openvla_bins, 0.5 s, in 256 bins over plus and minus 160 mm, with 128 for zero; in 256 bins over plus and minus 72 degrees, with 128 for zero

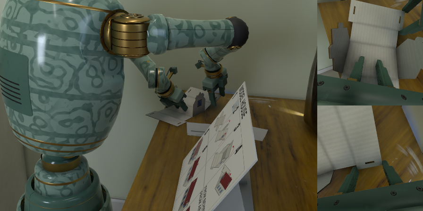R 241 -30 1507, 22 76 61, 61 -60 53, 57. L 89 4 1472, 47 49 73, 71 28 -64, 29. Base. Camera 566, 3 -93 -37

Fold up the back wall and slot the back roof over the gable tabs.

128 128 128 128 128 128 117 128 128 128 128 128 128 67 128 128 128
